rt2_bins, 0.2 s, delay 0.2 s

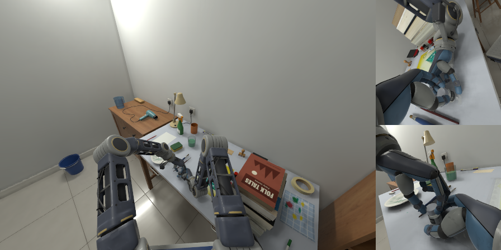R 702 25 16, 37 81 -45, 91 -41 0, 36, tips 12 14 104, 20 63 105, 5 64 105, -8 34 56. L 703 27 44, 0 0 -100, 7 100 0, 17, tips 13 -25 104, 20 -53 105, 4 -56 105, -9 -34 50. Camera 151 -4 795, 83 -4 -56, -5 -100 0

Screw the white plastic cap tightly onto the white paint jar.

0 128 128 128 128 128 128 139 128 128 128 128 128 128 128 128 128 128 128 128 128 128 127 128 128 128 250 129 124 126 128 130 127 128 130 127 128 128 127
